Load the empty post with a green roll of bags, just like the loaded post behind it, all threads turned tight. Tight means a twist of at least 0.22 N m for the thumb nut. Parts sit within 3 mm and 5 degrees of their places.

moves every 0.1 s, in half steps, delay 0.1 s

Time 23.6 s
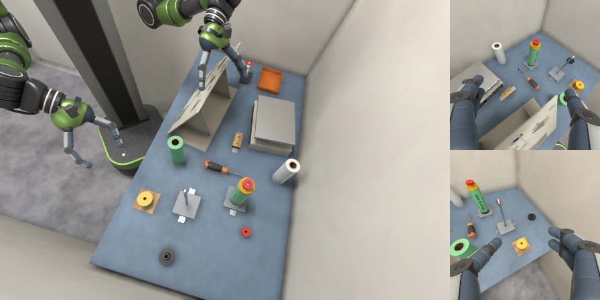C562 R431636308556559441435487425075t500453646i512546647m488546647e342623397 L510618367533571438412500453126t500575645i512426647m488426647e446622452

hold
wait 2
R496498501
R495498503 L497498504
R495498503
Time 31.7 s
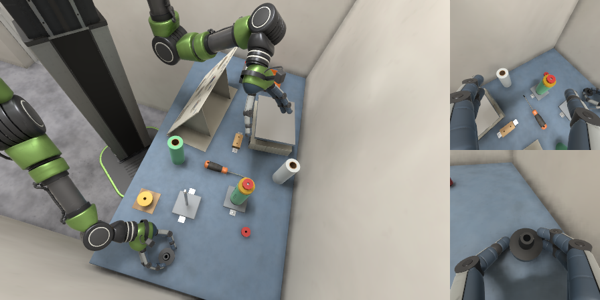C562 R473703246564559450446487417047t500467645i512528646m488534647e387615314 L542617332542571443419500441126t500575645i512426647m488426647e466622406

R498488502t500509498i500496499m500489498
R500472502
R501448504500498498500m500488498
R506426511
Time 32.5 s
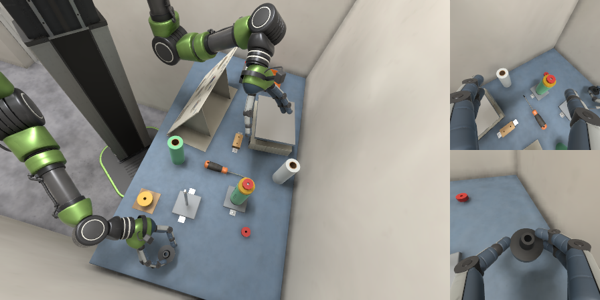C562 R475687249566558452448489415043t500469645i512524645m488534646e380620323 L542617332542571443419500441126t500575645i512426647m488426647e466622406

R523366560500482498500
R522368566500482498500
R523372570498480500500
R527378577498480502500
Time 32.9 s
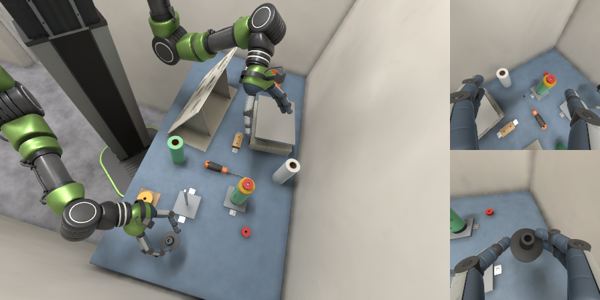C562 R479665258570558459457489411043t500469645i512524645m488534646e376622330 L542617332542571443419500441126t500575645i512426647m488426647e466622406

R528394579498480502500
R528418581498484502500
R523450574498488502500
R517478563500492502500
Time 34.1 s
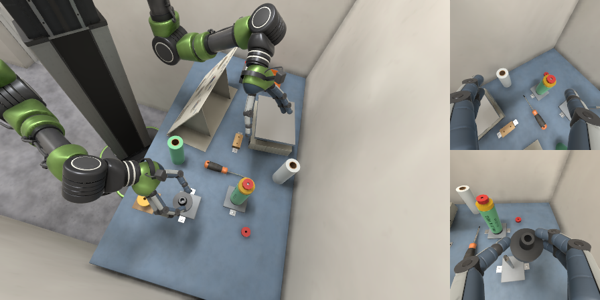C562 R486645281574559469470487405043t500469645i512524645m488534646e374623336 L542617332542571443419500441126t500575645i512426647m488426647e466622406

R501502557
R499510546
R499516530
R498524516500498500500
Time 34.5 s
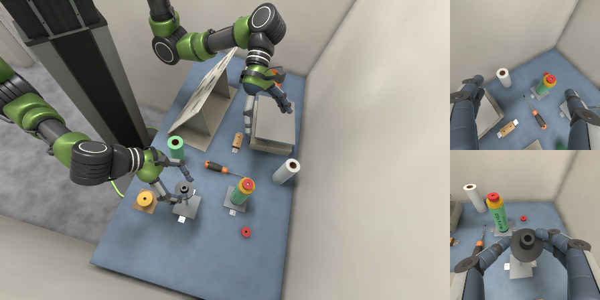C562 R487646289574559468470486406043t500469645i512524645m488534646e371623340 L542617332542571443419500441126t500575645i512426647m488426647e466622406

R499526506
R500526502
R498526502
R498526502
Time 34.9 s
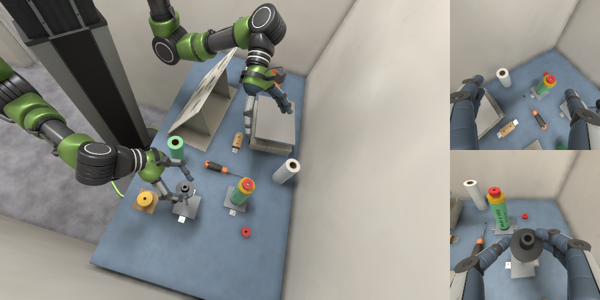C562 R487651290574559468471486405043t500469645i512524645m488534646e370624341 L543617332542571443419500441126t500575645i512426647m488426647e466622406

R498526502
R498526502
R498526500
R498528502
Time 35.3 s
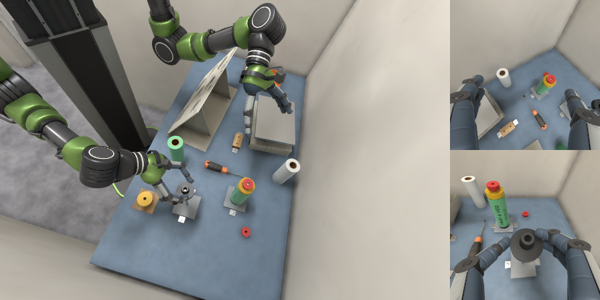C562 R487655291575559469471487405043t500469645i512524645m488534646e369624341 L542617332542571443419500441126t500575645i512426647m488426647e466622406

R498532500
R498544502
R496558501
R496574501
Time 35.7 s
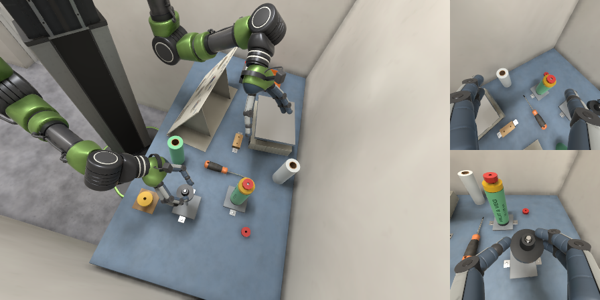C562 R487662290574559469471487405042t500470644i512524645m488534646e369624341 L542617332542571443419500441126t500575645i512426647m488426647e466622406

R498586502
R498596500
R498598502
R496598501
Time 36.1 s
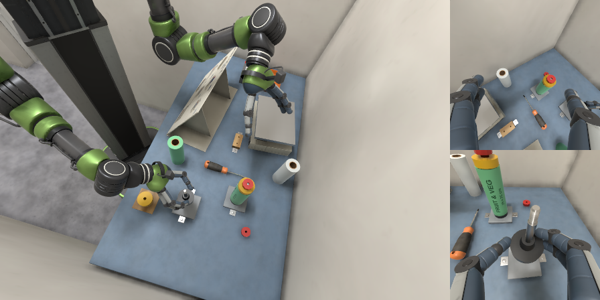C562 R487676290575559469471487405042t500470644i512524645m488534646e370624340 L542617332542571443419500441126t500575645i512426647m488426647e466622406

R496596501
R498590502
R498582502
R498564502
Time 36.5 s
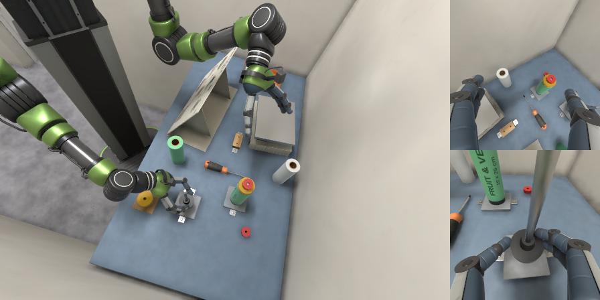C562 R487692290575559468471487405042t500470644i512524645m488534646e374623337 L542617332542571443419500441126t500575645i512426647m488426647e466622406

R496546501t500507499i500499500m500487497
R496526501
hold
hold
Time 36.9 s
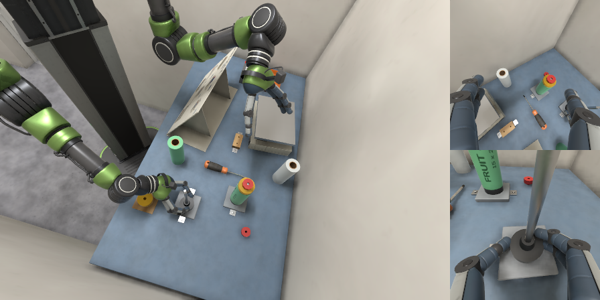C562 R487700290575559468471486405042t500470645i512523645m488533646e378622335 L543617332542571443419500441126t500575645i512426647m488426647e466622406

hold
R498500502t500506499m500491498
R498500502500498502500t500502500m500497500
Rt500499500i500501500m500501500
R496498501t500497500i500503500m500501500
R483488505498500500500t500496500i500504500m500502500
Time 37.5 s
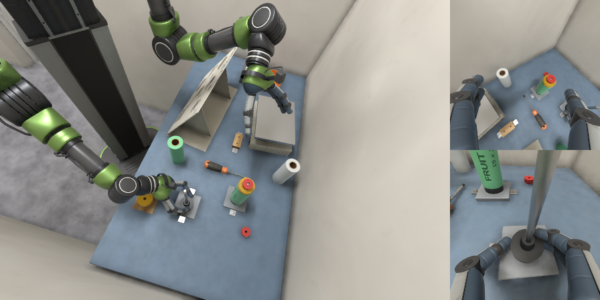C562 R487700291575559469471486405043t500470645i512523645m488535647e379622334 L542617332542571443419500441126t500575645i512426647m488426647e466622406

R468478513498502500500t500495500i500505500m500503500
R446462520t500487500i500516501m500511500
R427448527502500498500t500483501i500522502m500515500
R406436534504496499500m500511500
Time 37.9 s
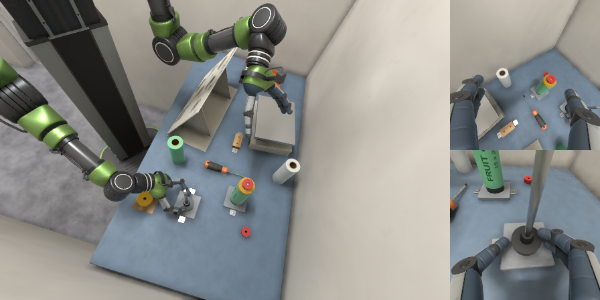C562 R483697292574559468471486405056t500463645i512531645m488540647e373623338 L543617332542571443419500441126t500575645i512426647m488426647e466622406

R391426538506494499500i500511500m500505500
R387418547508490499500
R390410556508488499500
R402404568508486503500
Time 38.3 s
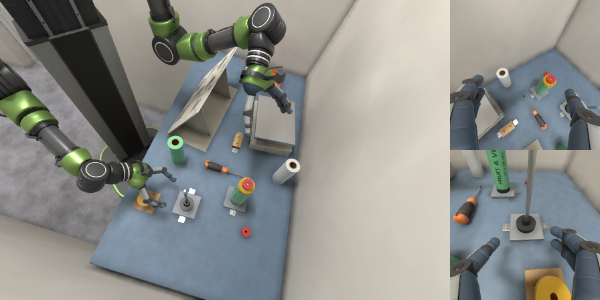C562 R466686298575560472474489404083t500450646i512549647m488550647e357624350 L542617332542571443419500441126t500575645i512426647m488426647e466622406

R415400578507484505500
R435396591509480509500
R458400601510478512500
R499414609510478514500
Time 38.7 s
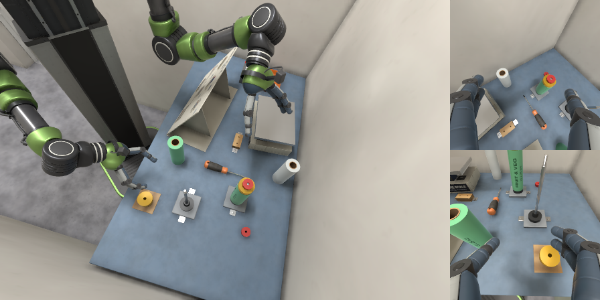C562 R452670311575563482482493402084t500449646i512550646m488550647e345621363 L542617332542571443419500441126t500575645i512426647m488426647e466622406

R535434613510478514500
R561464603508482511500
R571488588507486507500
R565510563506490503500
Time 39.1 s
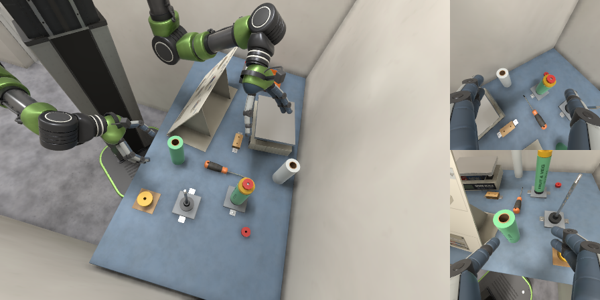C562 R454658329571570494494497400084t500449646i512550646m488550647e340620360 L542617332542571443419500441126t500575645i512426647m488426647e466622406

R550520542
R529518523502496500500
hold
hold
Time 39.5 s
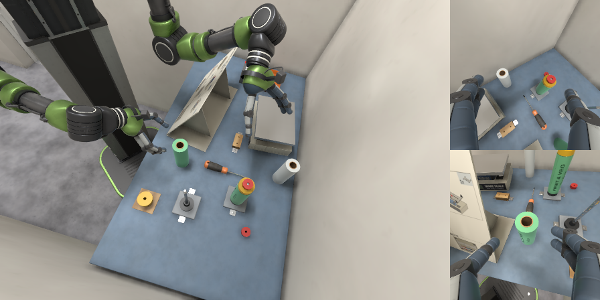C562 R463660337570571498498499400084t500449646i512550646m488550647e344622353 L543617332542571443419500441126t500575645i512426647m488426647e466622406

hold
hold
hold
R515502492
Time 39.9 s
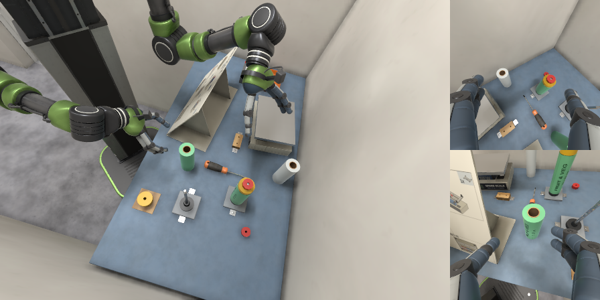C562 R464661338570571499499499400084t500449646i512550646m488550647e345622353 L542617332542571443419500441126t500575645i512426647m488426647e466622406

R533504483
R555504472500500498500
R564506467
R563524473
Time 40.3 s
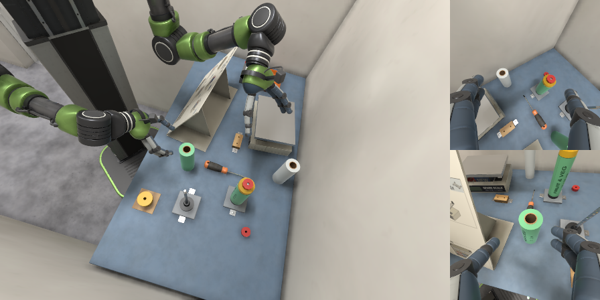C562 R470662334571571499499500400084t500449646i512550646m488550647e349623351 L542617332542571443419500441126t500575645i512426647m488426647e466622406

R555544482
R544560493
R535562497
R524554500
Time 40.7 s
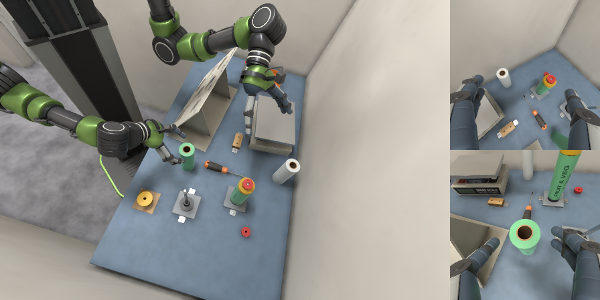C562 R480669331571571499499500400084t500449646i512550646m488550647e359624347 L543617332542571443419500441126t500575645i512426647m488426647e466622406

R518540501
R510522502
hold
R498502502
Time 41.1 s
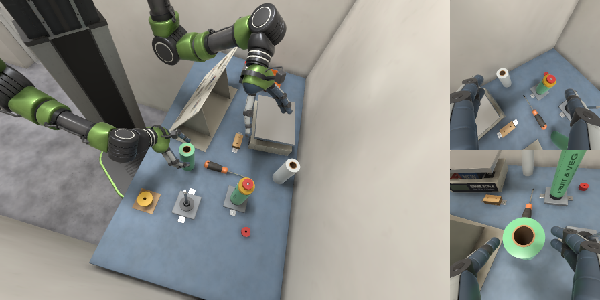C562 R483676331571571499499500400084t500449646i512550646m488550647e363624345 L542617332542571443419500441126t500575645i512426647m488426647e466622406

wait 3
Rt500503500i500495500m500496500
Rt500511500i500487500m500488500
Rt500511500i500487500
Rt500511500i500488500m500488500
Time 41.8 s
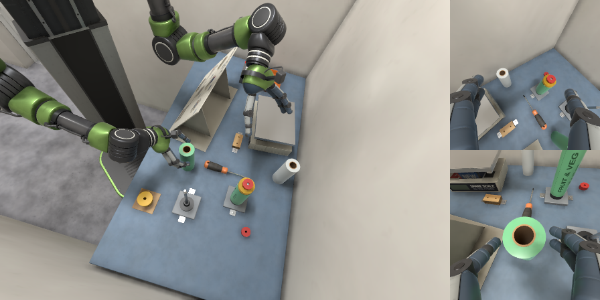C562 R483676331571571499499500400075t500453646i512545646m488546647e363624345 L542617332542571443419500441126t500575645i512426647m488426647e466622406

Rt500512500i500488500m500488500
Rt500508500i500494500m500493500
Rt500504499m500498500
Rt500508498i500493499m500494499
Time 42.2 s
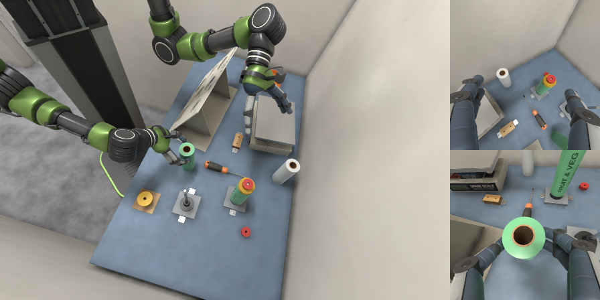C562 R483676331571571499499500400051t500465646i512533647m488533647e363624345 L542617332542571443419500441126t500575645i512426647m488426647e466622406

Rt500514496i500488497m500490497
Rm500489497
R498496500t500516496i500486497m500487497
R498480500
